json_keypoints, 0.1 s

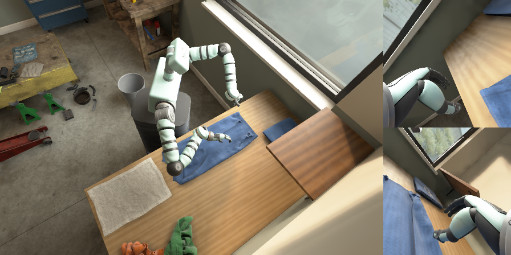R 471 -237 100, 58 1 -81, 81 2 58, 44, tips 13 11 104, 18 67 105, 3 68 105. L 543 109 82, -1 0 -100, -65 -76 0, 44, tips 13 -11 105, 18 -68 105, 4 -68 105. Base. Camera 291 -851 1342, -4 48 -88, 99 13 3
{"right": {"points": [401.7, -237.5, 197.7, 445.3, -237.1, 81.4, 497.3, -236.0, 118.4], "thumb": [12.8, 11.2, 104.4], "index": [17.6, 67.2, 105.2], "middle": [3.2, 68.0, 105.0]}, "left": {"points": [544.1, 108.5, 201.9, 522.6, 84.0, 82.0, 564.4, 133.1, 81.8], "thumb": [12.7, -10.8, 104.5], "index": [17.9, -68.0, 105.3], "middle": [3.5, -67.7, 105.3]}, "base": [0.0, 0.0, 0.000]}

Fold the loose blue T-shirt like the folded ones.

{"right": {"points": [411.1, -233.4, 198.5, 452.0, -233.1, 81.1, 505.0, -230.9, 117.2], "thumb": [12.9, 10.9, 104.4], "index": [17.5, 67.4, 105.2], "middle": [3.3, 68.0, 104.9]}, "left": {"points": [544.6, 105.9, 201.9, 522.9, 81.6, 82.0, 564.9, 130.2, 81.8], "thumb": [12.7, -10.7, 104.5], "index": [17.9, -68.2, 105.4], "middle": [3.4, -68.1, 105.5]}, "base": [0.0, 0.1, 0.001]}
